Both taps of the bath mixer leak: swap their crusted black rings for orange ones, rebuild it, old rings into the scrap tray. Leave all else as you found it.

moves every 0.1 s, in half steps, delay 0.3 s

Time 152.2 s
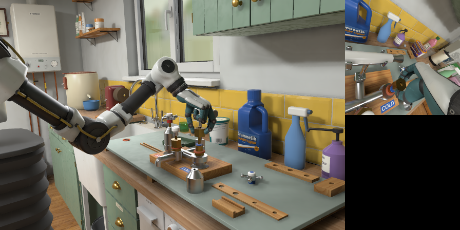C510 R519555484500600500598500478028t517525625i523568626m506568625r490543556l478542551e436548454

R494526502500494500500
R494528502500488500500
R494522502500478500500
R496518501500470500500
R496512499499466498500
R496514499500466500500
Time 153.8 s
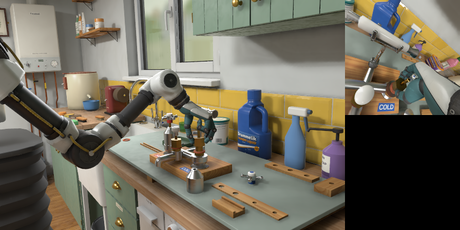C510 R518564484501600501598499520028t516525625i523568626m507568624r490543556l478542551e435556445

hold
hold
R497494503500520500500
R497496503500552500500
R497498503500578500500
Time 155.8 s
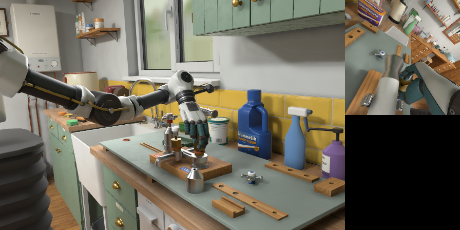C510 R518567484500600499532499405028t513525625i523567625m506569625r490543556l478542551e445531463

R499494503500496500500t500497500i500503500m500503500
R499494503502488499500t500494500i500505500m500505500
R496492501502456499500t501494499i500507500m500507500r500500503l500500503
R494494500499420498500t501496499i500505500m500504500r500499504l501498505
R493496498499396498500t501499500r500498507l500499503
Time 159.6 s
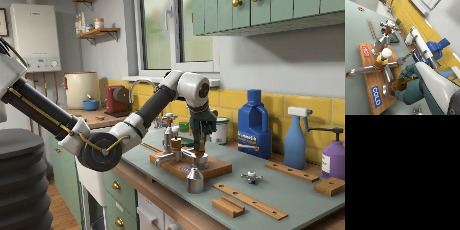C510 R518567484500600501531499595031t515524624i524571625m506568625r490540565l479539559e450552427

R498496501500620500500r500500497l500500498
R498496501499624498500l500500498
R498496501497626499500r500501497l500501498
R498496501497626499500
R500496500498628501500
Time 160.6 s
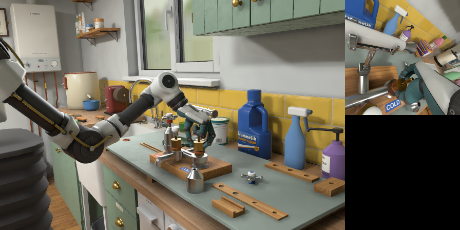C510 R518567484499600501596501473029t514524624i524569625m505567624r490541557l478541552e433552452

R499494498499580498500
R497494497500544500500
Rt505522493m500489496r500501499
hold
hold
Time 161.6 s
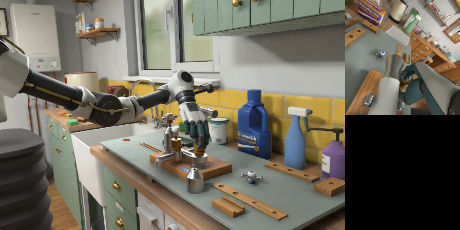C510 R518567484500600500532500405029t515524624i524569625m505567625r490543556l478542550e445531463

R496498501500426500500i500504500r500497503l500499501
R496496499500396500500t501497500i500502500m501504500r500498506l500499504
R495496497499384498500t501499500l501498506
R496496499499378498500r500500503l501499504
R497496499499376498500r500500502
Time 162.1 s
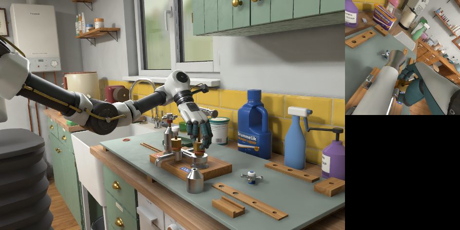C510 R519567484500600500555500417040t514519624i524574625m505574625r490541557l478542551e441539461

R498496501499374498500i500501500r500500502l500500502
R498496501500376500500r500500502
R498496501500374500500r500500502
R498496501500376500500r500500502l501500501
R496496499500374500500r500500502
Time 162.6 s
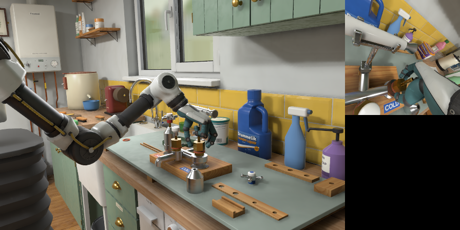C510 R518567484500600500600500500042t515518624i524575625m506575625r490540563l478540556e433555448

R496496499501374502500
R496494499503402501500l500499501
R498494501503446501500
hold
hold
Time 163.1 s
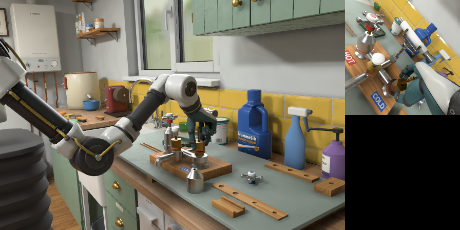C510 R518567484501600499552500585043t515518624i524575625m506575625r490540566l479540558e445555430

hold
hold
Rt500501500
Rt500511500i500490500m500490500
Rt500506499i499498500m500498500
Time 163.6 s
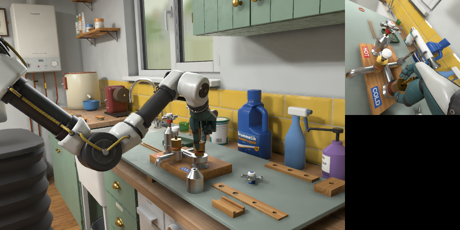C510 R518567484500600501530499595043t515518624i524575625m506575625r490540566l478539559e450552427

Rt500504500i500497500m500496500
Rt500498500i500496500m500496500
Ri500496500m500496500
Ri500496500m500501500
Rt500507499i499498500m500498499
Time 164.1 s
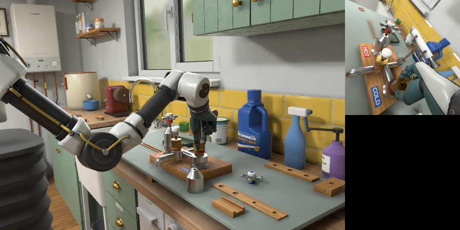C510 R519567484500600501531499595033t515523624i524571625m506571625r490540566l478539559e450552427

Rt501516497i499495499m500493498r500500497l501501498
Rt501517496i499494498
Ri499493498m500493498r500500497l501501497
R496496501500528500500t502515497i499491498m500491498r500500497
R496496501500574500500t502515496m499491497l500500498
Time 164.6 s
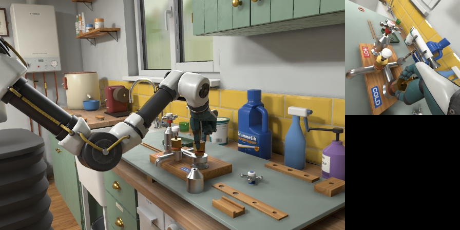C510 R519567484500600501531499595029t515524624i524568625m506568625r490540564l479540558e450552427

R496496501500608500500t502516496r500500497l500500498
R496496501500620500500t502519495i498490497m499491496l500500498
R496496501497624499500t503522494i498489497m500490496r500501497l500501498
R496496501497626499500l500501498
R496496501497626499500r500501498l500501498
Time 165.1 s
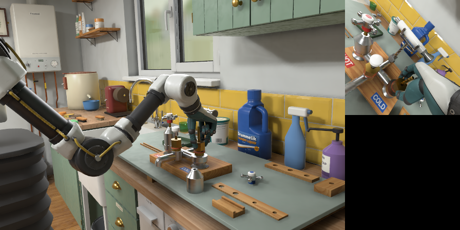C510 R518567484500600501571500570028t514524624i524567625m506567625r490540560l479540555e443556431

R498496501497628499500r500501498l500501498
R499496503497630499500
R499496503499628498500
R499496503499624498500r500501499
R498496501500614500500
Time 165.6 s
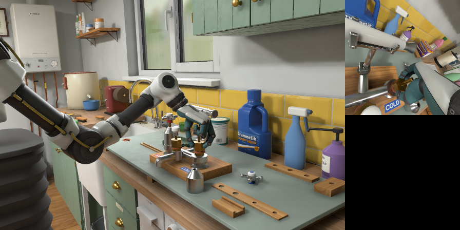C510 R518567484500600500597500475027t514524624i524567625m506566625r490542557l478542552e433554450

R501496502498600501500
R500494500500566500500
R500494500500530500500
hold
R500496500500502500500t506522494
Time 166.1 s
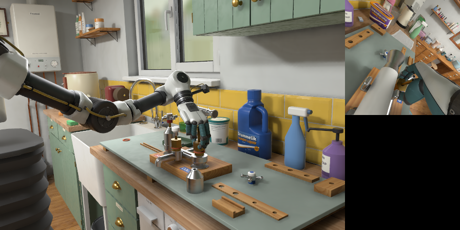C510 R518567484500600500539500408027t512525624i524567625m506567625r490542556l478542551e442535462

hold
hold
R500494500
R498496501
hold
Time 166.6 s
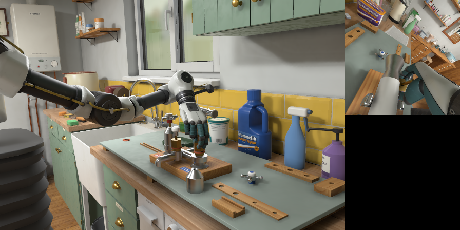C510 R518567484500600500532500405027t513524624i524567625m506567625r490542556l478542551e445531463

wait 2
R500496500500498500500t504514497i499493498m500494498
R500496500500496500500t501502500i500499500m500499500
R500496500500494500500t500498500i500502500m500502500
R500496500500488500500t500496500i500504500m500504500
R498498501500458500500t500494500i500507500m500507500r500499501l500499501
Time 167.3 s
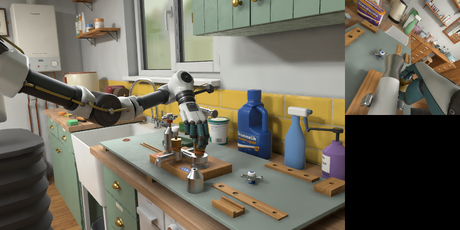C510 R518567484500600500532500405028t514524624i524567625m506567625r490542556l478542551e445531463

R498498501500424500500t501495500m501508500r500497503l500500503
R494498500500396500500t501498500m501506500r500498506l500499504
R495494497500384500500t501500500m501502500l501497504
R495496497499376498500t501501500l501498505
R497494499501376497500m500499500r500500502
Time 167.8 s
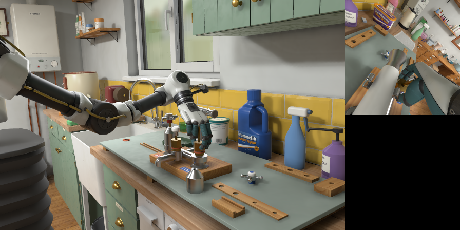C510 R519567484500600500555500416041t513518624i524574625m506574625r490541557l478541552e441538461

R498496501499374498500r500500502
R498496501500376500500r500500502l500500502
R498496501500376500500r500500502
R497496499500374500500r500500502
R498494501500374500500
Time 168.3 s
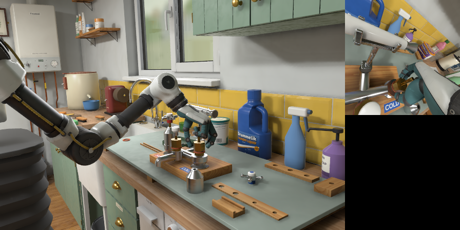C510 R518567484500600500600500501042t515518624i524575625m507576625r490540563l479539558e432555448

R496496499501374502500
R496494501503404501500
R496496499503448501500
R496496501
hold
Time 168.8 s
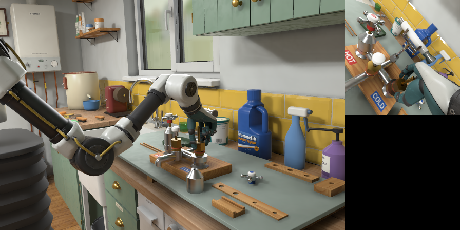C510 R518567484501600499551500586042t515518624i524575625m506576625r490540566l478539560e446555430

hold
hold
Rt500501500i500499500m500499500
Rt500510500i500495500m500490500
Rt500507500
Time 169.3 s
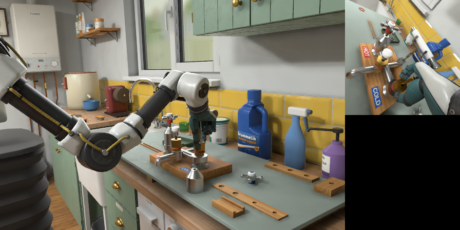C510 R518567484500600501530499595042t515518624i524575625m506576625r490540566l478539560e450552427

Ri500495500m500495500
Rt500499500i500495500m500501500
Rt500502500i500499500m500498500
Rt501511498i499496499m500493498r500500499l501500498
Rt502520495i499492498m499489497r500500497
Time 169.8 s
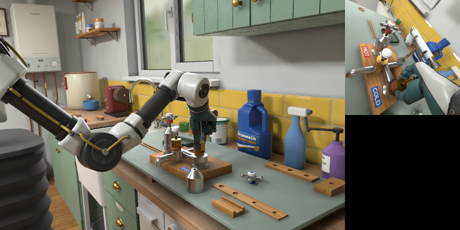C510 R518567484500600501531499595032t515523625i524570626m507570626r490540566l478539560e450552427

Rt502524493i499489497m499488495l501500497
R496496499500528500500t502522493m499488495r500500497
R496498501500572500500t502523493i499488497m500486495r500500497l501500497
R496496501500608500500r500500497
R496496501500622500500r500500497l500500498
R496496501498626501500t503523493i498489497r500500497l500500498
R498496501497626499500
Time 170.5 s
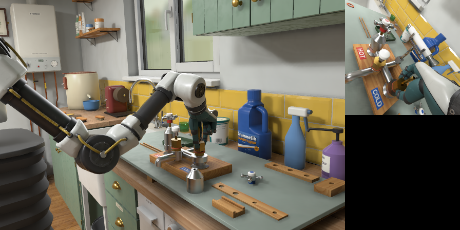C510 R518567484500600501548500588028t515526624i524569625m506569625r490540562l479539556e447555428

R498496501497628499500r499501498l500501498
R498496501497628499500
R498496501498626501500
R498496501498628501500r500501499l500501499
R498496501497622499500
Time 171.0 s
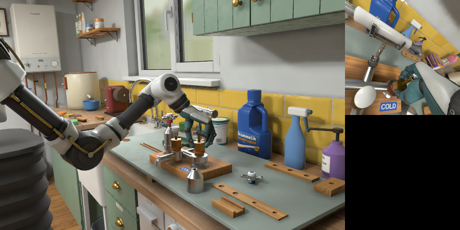C510 R518567484500600501600500505028t514525624i524569625m507568625r490540558l479540553e433556447

R498496501497612499500
R498496501500600500500t504524493r500502499l500501499
R497494499500566500500
R497494499500530500500
hold
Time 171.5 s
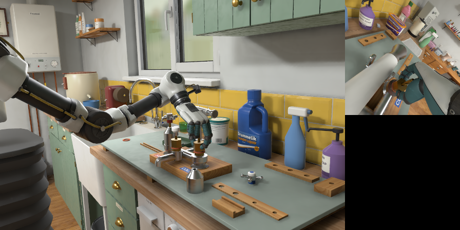C510 R518567484500600500558500419028t514525624i524569625m507568625r490541557l478541552e440540460

hold
Rt504518495i499492498m499490497
R498496501500496500500t501506499i500497500m500497499
Rt500499500i500501500m500501500
R498496501500488500500t500497500i500503500m500503500
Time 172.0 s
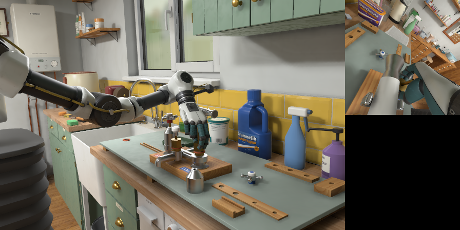C510 R518567484500600500532500405028t514525624i523569625m507568625r490543556l478542551e444531463

R498498501500458500500t500496500i500505500m500505500
R496498501500424500500t500494500i500507500m500507500r500498504l500498504
R494498500500398500500t501496500i500503500m500504500r500499504l500499503
R495496497500384500500r500498507l501498506
R495496497500378500500t501500500l500500503
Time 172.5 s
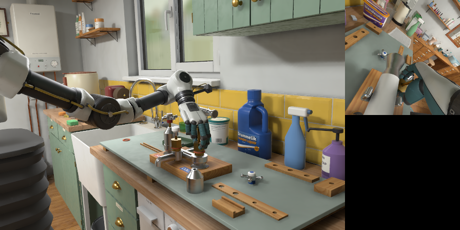C510 R519567484500600500542500409035t514522625i524572625m507571626r490543556l478542551e443534462

R497496499499374498500r500500504l500500503
R498496501499376498500r500500502l500500502
R498496501499376498500r500500502
R498496501500374500500r500500502
R497496499500374500500l501500501
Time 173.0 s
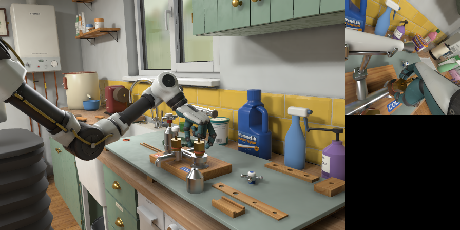C510 R518567484500600500598500480042t515518625i524575625m507576626r490540563l478540557e432553451

R496496499500374500500r500500501
R496496499501374502500l500499501
R496494501503402501500l500499501
R498494501503446501500
hold
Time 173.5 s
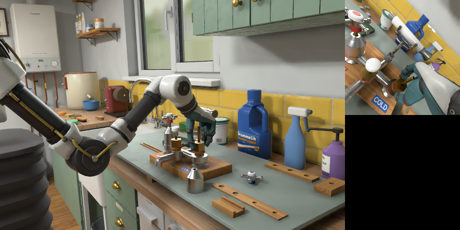C510 R518567484501600499568500573042t515518625i524575625m507576626r490541566l479540559e442557433

hold
hold
hold
Rt500502500i500499500m499498500
Rt500506500i500495500m499494500
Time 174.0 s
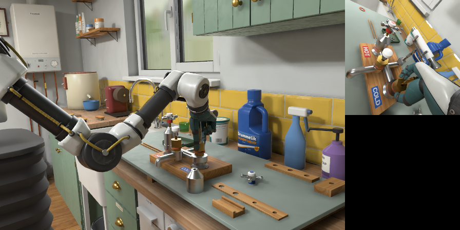C510 R518567484500600501530499595042t515518625i524575625m507576626r490540566l479539560e450552427

hold
Rt500505500i500495500m500494500
Rt500499500i500495500m500495500
Rt500502499i500499500m500499499
Rt501512497i499496499m500496498r500500498l500500498
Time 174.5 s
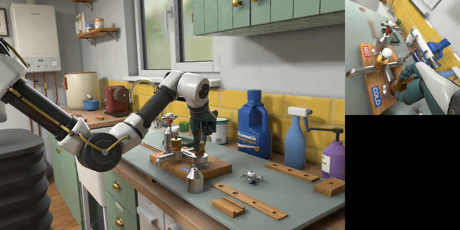C510 R518567484500600501530499595034t515522625i524571625m506571626r490540566l479539560e450552427

Rt502521495i499493498m500492497r500500497l501500497
Rt502525493i499490497m500490496
R496496501500530500500r500500497l501501497
R496496501500574500500i499489497m500489496r500500497
R496496501500608500500l500500498
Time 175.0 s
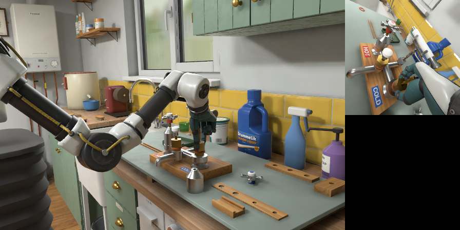C510 R518567484500600501530499595030t516524624i524569625m506568625r490540564l479539558e450552427

R498496501500620500500r500500497l500500498
R498496501497624499500l500500498
R498496501497626499500
R498496501497628499500r499501497l500501498
R498496501499628498500
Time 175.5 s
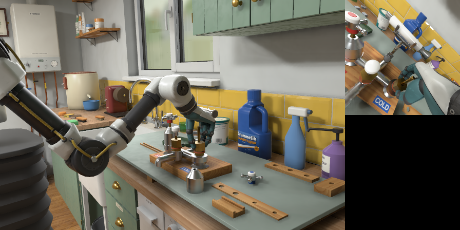C510 R518567484499600501584500555029t515524624i525568625m507568625r491540560l479540554e440558435

R498496501497628499500
R498496501498628501500
R499494498498624501500t504523493r500502499l500501499
R499494498499614498500
R497494499499600498500
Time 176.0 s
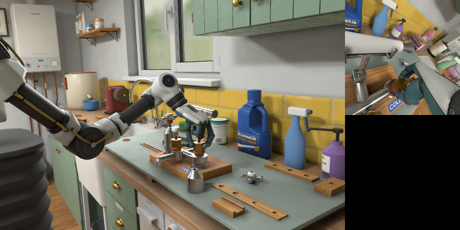C510 R518567484500600500590500456029t514524624i525568625m507568625r490541557l478541552e433551453

R497494499500566500500
R497494499500530500500
hold
hold
R497494499500498500500t503518495i498492498m499492497
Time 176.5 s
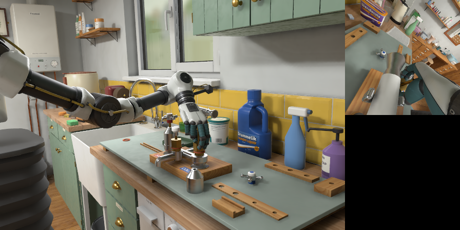C510 R518567484500600499533499406029t515524624i525568625m507568625r490543556l478542551e444532463

R497496499500496500500t501506499i499497499m500497499
R497496499500494500500t500499500i500501500m500501500
R497496499502488499500t500497500i500503500m501503500
R497496499500458500500t500496500i500505500m500505500
R496498501500424500500t500496500i500506500m500507500r500500503l500498504
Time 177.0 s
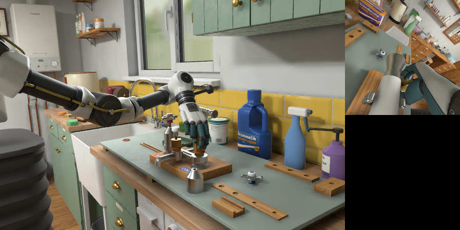C510 R518567484500600499533499406030t515523624i524569625m506568625r490543556l478542551e444531463

R496498499500396500500i500504500m500505500r500499504l500499503
R496496499500386500500r500498507l501498506
R496496499500378500500t499500500
R497496499499376498500t500501500r500500503l500500503
R497498499499374498500r500500502l500500502
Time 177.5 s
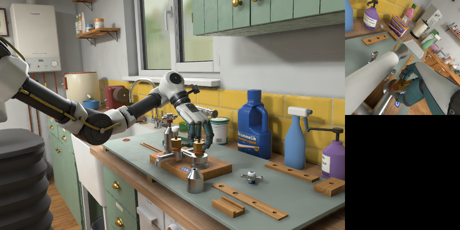C510 R518567484500600500576500435042t515518624i524575625m507575625r490542559l478540554e438543459

R498496501499374498500r500500502
R496496501500374500500
R496496501500374500500l501500501
R496496501501374502500r500499501
R496496501501374502500
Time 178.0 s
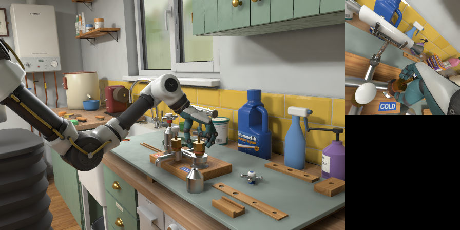C510 R518567484500600500595500530042t515518624i524575625m507576625r490541565l478539559e433557444

R497494499503402501500
R497494499503446501500
hold
hold
hold
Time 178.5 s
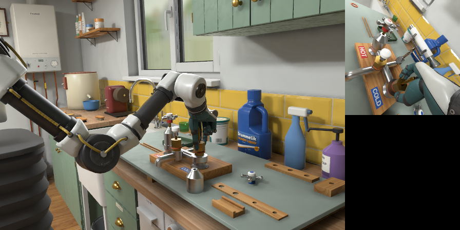C510 R518567484501600500533500594042t515519624i524575625m507576625r490540566l479539559e448553428

hold
Rt500501500m500499500
Rt500505500i499490500m500490500
hold
Rt500505500i500496500m500495500
